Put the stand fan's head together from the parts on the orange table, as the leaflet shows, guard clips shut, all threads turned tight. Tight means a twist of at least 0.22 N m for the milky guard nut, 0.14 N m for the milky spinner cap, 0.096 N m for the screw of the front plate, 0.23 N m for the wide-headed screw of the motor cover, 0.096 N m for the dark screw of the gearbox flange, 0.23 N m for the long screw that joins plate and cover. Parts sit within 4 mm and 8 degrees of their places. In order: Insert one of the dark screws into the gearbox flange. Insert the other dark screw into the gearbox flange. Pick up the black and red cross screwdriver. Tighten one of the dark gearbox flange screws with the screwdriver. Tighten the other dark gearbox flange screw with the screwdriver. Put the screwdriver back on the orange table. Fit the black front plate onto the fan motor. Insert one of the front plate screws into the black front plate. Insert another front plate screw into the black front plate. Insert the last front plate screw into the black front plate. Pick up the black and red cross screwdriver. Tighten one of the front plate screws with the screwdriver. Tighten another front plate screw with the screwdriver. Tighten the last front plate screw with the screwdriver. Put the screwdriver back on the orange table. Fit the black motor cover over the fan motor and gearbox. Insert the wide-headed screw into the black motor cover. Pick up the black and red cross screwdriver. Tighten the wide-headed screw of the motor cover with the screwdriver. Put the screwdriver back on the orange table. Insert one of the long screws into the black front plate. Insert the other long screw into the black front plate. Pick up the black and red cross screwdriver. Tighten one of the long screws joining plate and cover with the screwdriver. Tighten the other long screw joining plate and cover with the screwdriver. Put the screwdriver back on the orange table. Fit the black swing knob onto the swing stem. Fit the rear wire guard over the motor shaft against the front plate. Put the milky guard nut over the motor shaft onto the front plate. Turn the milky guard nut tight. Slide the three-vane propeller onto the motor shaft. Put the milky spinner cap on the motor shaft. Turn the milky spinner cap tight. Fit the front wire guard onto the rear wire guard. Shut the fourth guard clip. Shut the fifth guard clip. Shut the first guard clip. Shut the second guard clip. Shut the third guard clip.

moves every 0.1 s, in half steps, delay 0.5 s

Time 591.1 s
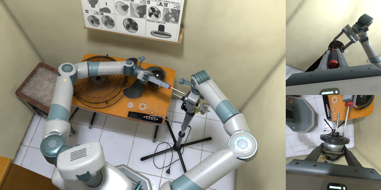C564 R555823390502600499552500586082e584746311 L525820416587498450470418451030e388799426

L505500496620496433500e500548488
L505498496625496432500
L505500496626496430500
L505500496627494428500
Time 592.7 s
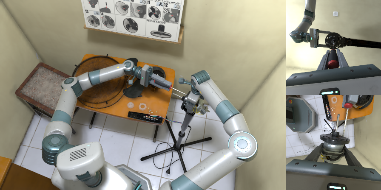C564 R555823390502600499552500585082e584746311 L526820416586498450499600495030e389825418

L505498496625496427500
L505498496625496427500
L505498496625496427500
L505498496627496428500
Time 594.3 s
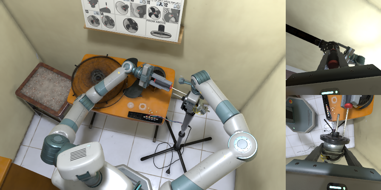C564 R555823390502600499552500585082e584746311 L527820416587498450526417549030e401847404

L491498504426500543500
L494498501397502559500
L496498500383502566500
L498498499378504567500
L498498499375504568500
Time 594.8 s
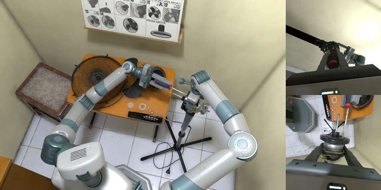C564 R555823390502600499552500585082e584746312 L526820416587498450526417550030e400847404

L498498499374504570500
L498498499374504570500
L498498499376502571500
L498498499376502571500
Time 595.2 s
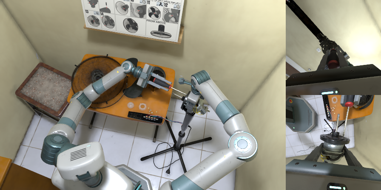C564 R555823390502600499552500586082e584746311 L526820416587498451545465582030e395842408

L498498499376504571500
L498498499373504572500
L498498499373504572500
L498498499375502573500e489446526
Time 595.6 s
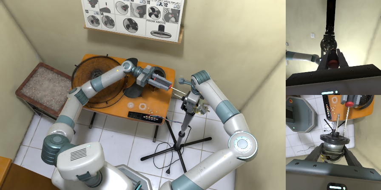C564 R555823390502600499552500586082e584746312 L526820416587497450546541579030e392836412

L497498498376504571500
L498498499376504571500
L498500499376504571500
L498498499376502571500
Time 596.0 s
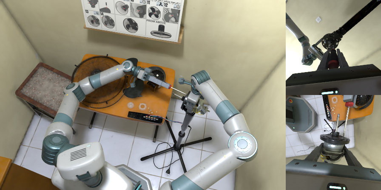C564 R555823390502600499552500586082e584746311 L526820416587498450515597521030e389829416

L499498497376502571500
L497498498376504571500e502442520
L498498499376504571500
L498498499376504571500
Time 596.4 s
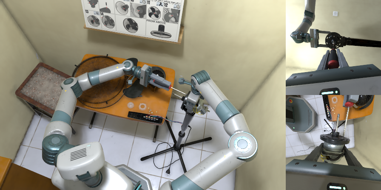C564 R555823390502600499552500586082e584746311 L525820416587498450481591463030e387821419

L499496497376504571500
L498496499376504571500
L498498499376504571500
L498498499380502567500
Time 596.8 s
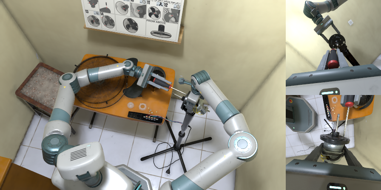C564 R555823390502600499552500586082e584746312 L525820416587498451454536418030e386812422

L498498499413502549500
L499498497449500529500
L498498499
hold
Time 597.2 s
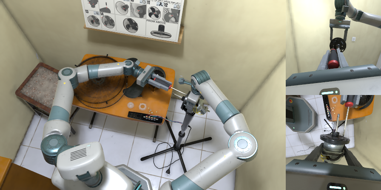C564 R555823390502600499552500586082e584746312 L526820416587498450454459421030e387804425

hold
hold
L498496496
L499496494
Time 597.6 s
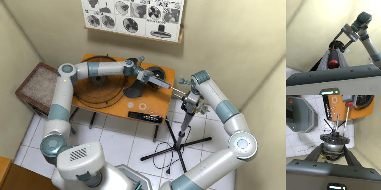C564 R555823390502600499552500586082e584746312 L525820416587498451470419450030e388799426

hold
hold
hold
L500496496
L503496495
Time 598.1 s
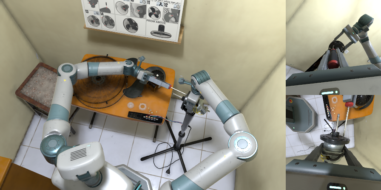C564 R555823390502600499552500586082e584746312 L525820416587498451471418451030e388799426

L507496493
L510496492505500496500
L507498493537500478500
L507498493574498457500
L506498494605498441500
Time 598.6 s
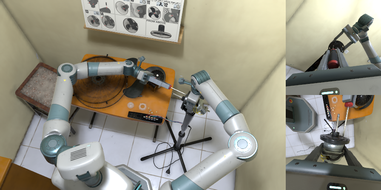C564 R555823390502600499552500586082e584746312 L526820416587498451471418451030e388799426

L506498494618496432500
L506498494623496431500
L506498494625496427500
L506498494627496428500
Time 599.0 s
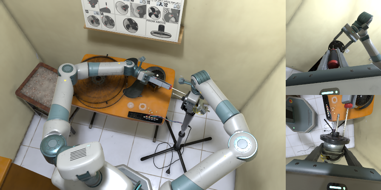C564 R555823390502600499552500585082e584746311 L526820416587498451464429439030e388801425

L506498494627496428500
L506498494627496428500
L506498494625496427500e512554481
L506498494627496426500
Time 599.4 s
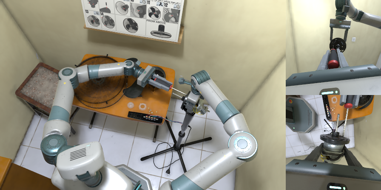C564 R555823390502600499552500585082e584746311 L526820416587498450450495413030e387809423

L506498494627496426500
L506498494628496427500
L506498494625496427500
L506498494625496427500
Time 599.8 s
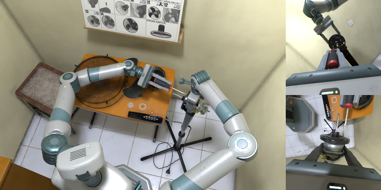C564 R555823390502600499552500585082e584746311 L526820416587499450464567435030e388817421

L506498494625496427500
L506498494627496426500
L506498494627496426500
L506496494627496426500
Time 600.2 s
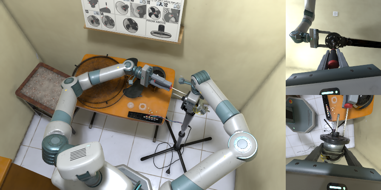C564 R555823390502600499552500585082e584746311 L527820416587499450499600496030e389825418

L506496494625496427500
L506496494625496427500
L504496493627496426500
L504498493627496426500
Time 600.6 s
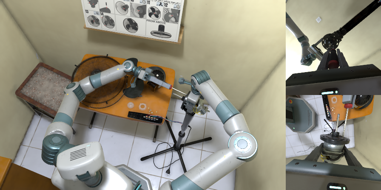C564 R555823390502600499552500585082e584746311 L527820416587499450535574558030e392833414

L504498493627496426500e531538472
L504498493625496427500
L504496493621496431500
L504496493588498449500
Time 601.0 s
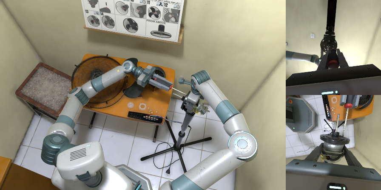C564 R555823390502600499552500585082e584746311 L527820416587499450550505587030e395840409

L506496494552498469500
hold
L504498493509500494500
hold
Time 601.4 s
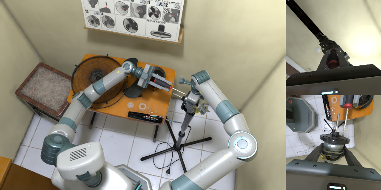C564 R555823390502600499552500585082e584746311 L527820415587498451536433565030e399845405

hold
L504498493541498476500
L504498493580498455500
L507498493610498437500
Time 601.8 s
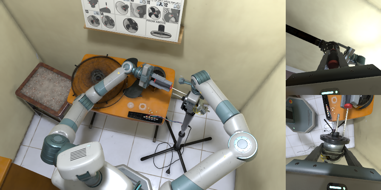C564 R555823390502600499552500585082e584746311 L527820415587498451526416548030e400847404

L507498493618498432500
L507498493591498448500
L507498493555498468500
hold
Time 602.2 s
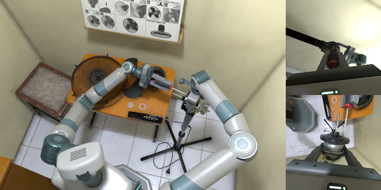C564 R555823390502600499552500585082e584746311 L527820415587498451517408534030e401848403

hold
hold
hold
L497498498
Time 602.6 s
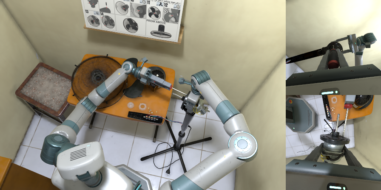C564 R555823390502600499552500585082e584746311 L527820415587498451489402484030e405851400

L490498501494500501500
L489498503461500521500
L489496503423502544500
L494496501392504560500
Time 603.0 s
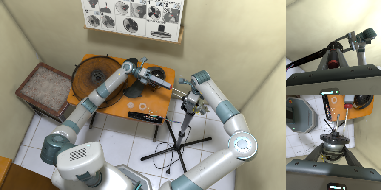C564 R555823390502600499553500585082e584746311 L527820415587498451486403480030e405851400

L496498500378504567500
L498498499373504572500
L497498501370504572500
L498496499370504572500
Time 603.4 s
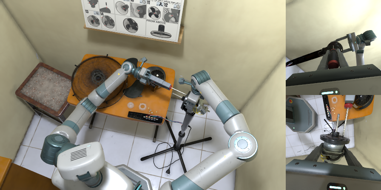C564 R555823390502600499552500586082e584746311 L526820416587498451495400496030e403851401

L498498499370504572500
L498498499370504572500
L498498499369504574500e474456531
L498500499371504575500
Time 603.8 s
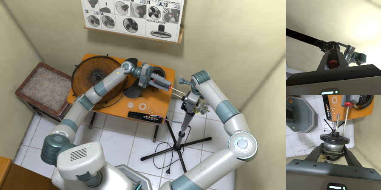C564 R555823390502600499552500586082e584746311 L526820416587498450531424558030e399847405

L497498501376502571500
L497500501409502552500
hold
L498498499478500512500
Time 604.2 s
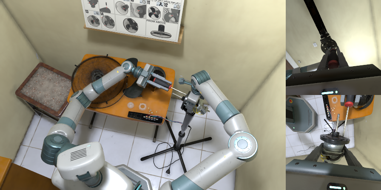C564 R555823390502600499552500586082e584746311 L526820416587497450550495587030e395841409

hold
hold
hold
L499498497
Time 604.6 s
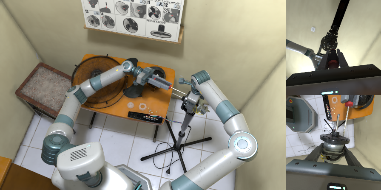C564 R555823390502600499552500586082e584746311 L525820416587498451542555572030e391836412

hold
hold
L498498496
L498500496
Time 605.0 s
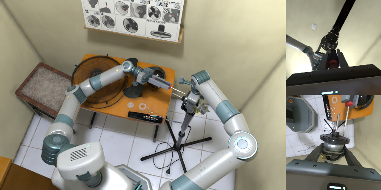C564 R555823390502600499552500586082e584746311 L526820416587498451541558570030e391835412

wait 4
L498496499
hold
hold
hold
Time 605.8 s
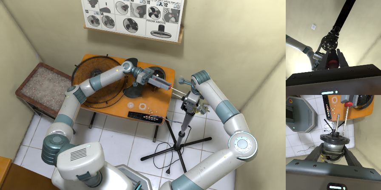C564 R555823390502600499552500586082e584746311 L525820416587498451541558570030e391836412

L499496497
L502496497
L509496494
L514496490
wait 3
L500498496
L494498499
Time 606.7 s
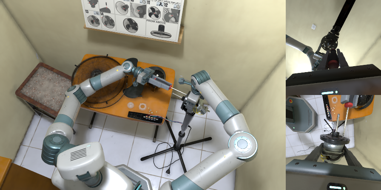C564 R555823390502600499552500585082e584746311 L526820416587498451541558570030e392835412

L493498500
hold
L496498500
L499500497
L506498494
L511498490
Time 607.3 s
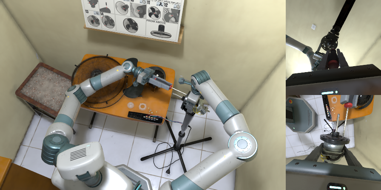C564 R555823390502600499552500585082e584746311 L526820416587498451541558570030e391835412

L511498490
hold
hold
hold
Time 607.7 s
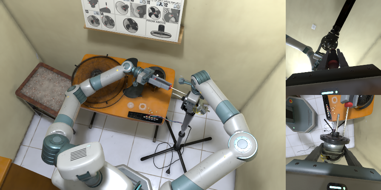C564 R555823390502600499552500586082e584746311 L526820416587498451541558570030e391835412

L504496493537500478500
L504496493576498458500
L505496492608498440500
L505496492620498433500
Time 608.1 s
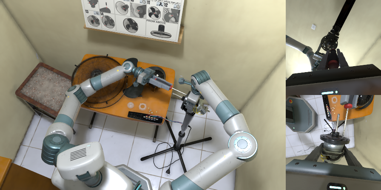C564 R555823390502600499552500585082e584746311 L527820415587498451541558570030e392835412

L505498492624498429500
L505498492625498427500
L505498492625498427500
L504498490627498428500
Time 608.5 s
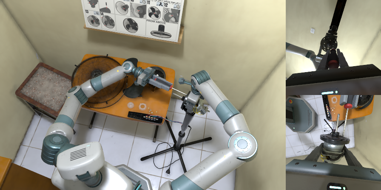C564 R555823390502600499552500585082e584746311 L527820415587498451548527584030e393838411

L504498490628498427500
L504498490628498427500
L504500490628498427500
L505498492621498431500
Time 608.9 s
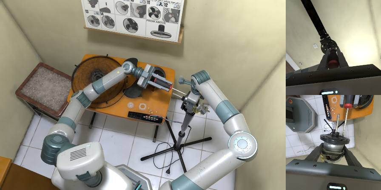C564 R555823390502600499552500585082e584746311 L527820415587498451543453577030e397844406

L505498492590498450500
hold
L505498492525500487500
hold
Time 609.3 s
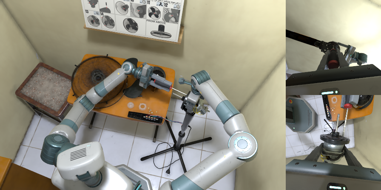C564 R555823390502600499552500585082e584746311 L527820415587498451512404526030e402849402

hold
hold
L498498496
R498498499500498500522 L488498500
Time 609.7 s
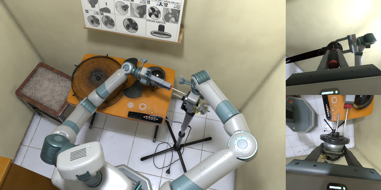C564 R555823390502600499552500585082e584746311 L527820415587498451491401489030e404852400

L477500507
L467500512500502500500
L471498513
hold
hold
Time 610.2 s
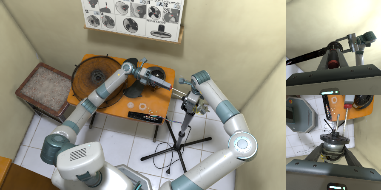C564 R555823390502600499552500585093e584746311 L526820415587498451490401487030e404852400

hold
hold
hold
hold
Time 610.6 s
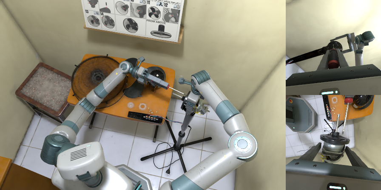C564 R555823390502600499552500586104e584746311 L522820417587498451490401487030e401852400

hold
hold
R497498498
hold
hold
L498498499
R498498499
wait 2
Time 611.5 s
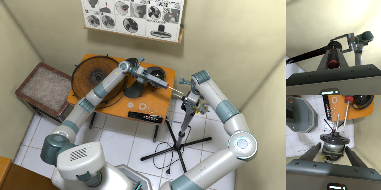C564 R555823390502600499552500586104e584746312 L522820417587498451490401487030e401852400

R498458499 L468498518
R498418499e484460499 L435500537
R496382500501500498500 L408500553
R488374497499494497486 L398500550501502503500
R464396487498464496500 L404504506499506513500
R438428475497430493477 L418510454497510524500
R413466462495398490500e479480515 L435516400493512534500e412488502
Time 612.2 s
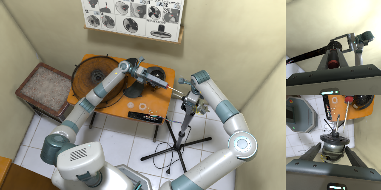C564 R555820391502600499552500586104e583744311 L520820418587498451490401487030e399851401

R398494455493380489483e480490521 L449518367492512540500
R393510452491370487500e481496526 L457518350491512541500
R391518451491366487483e480502532 L460518345491512541500
R391520451490366486500e478504536 L460518345489510540500
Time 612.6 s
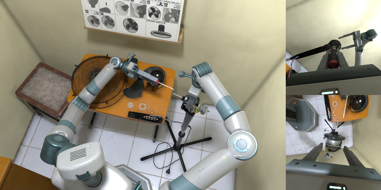C564 R552803390503600499544500590075e580735311 L505821424586501450493401488030e388849402

R392522449490366486488e476506539 L460518345490508539500
R392522449488366485500e471506543 L458516344488506538500
R392520449489366484497e467504545 L458514351490504534500
R392520449489366484500e462506549 L470508389492502524500
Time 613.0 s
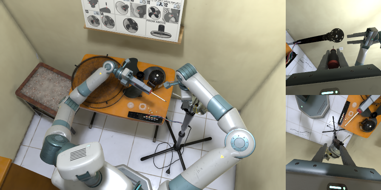C564 R537801384510599500481502598041e577734313 L497824405582516445514401492030e374847402

R394520448489366484500e458506552 L481504436496502514500
R395520449488368481500e454506554 L494500472
R397524450488368481500e448506557
R400532452488372481500
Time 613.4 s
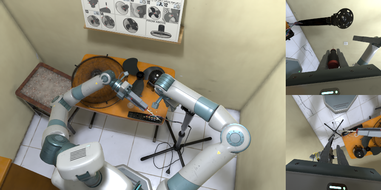C564 R520805377517598504421511560023e572734320 L491827381575529440534406496030e366845402

R412544457490384482500
R443562474494416487500
R475574494497450493500
R496560502
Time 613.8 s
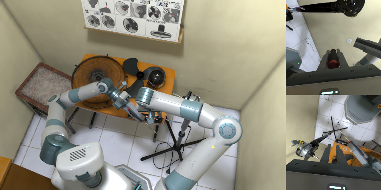C564 R503808369521597513403522491023e565734328 L487828370572534439542409498030e364844402

R503536502
hold
hold
hold
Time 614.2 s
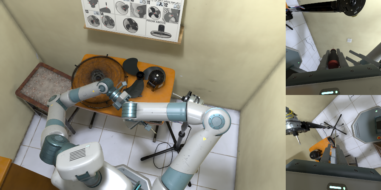C564 R490816364521596520427529438023e559739337 L487828370571534439542409498030e364844402

hold
hold
hold
R502498497 L502498497
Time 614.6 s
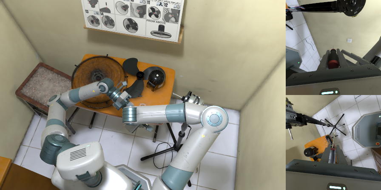C564 R490822364520596521431529434023e559743338 L488828370571534439542409498030e364844402

hold
R504498498
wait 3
R504518500e501510503
R507536504
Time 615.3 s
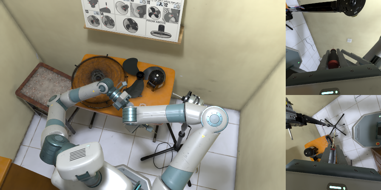C564 R491822364520596521431529434023e560743338 L488828370571534439542409498030e365844402

R509550508
R511552509
R507540507
hold
L502498497
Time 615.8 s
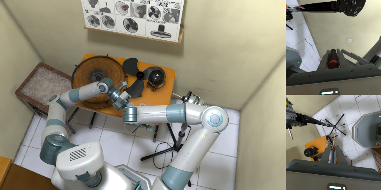C564 R491823365520596521431529434023e560744338 L488828370571534439542409498030e365844402

hold
hold
L501498498
R502498497500500500477
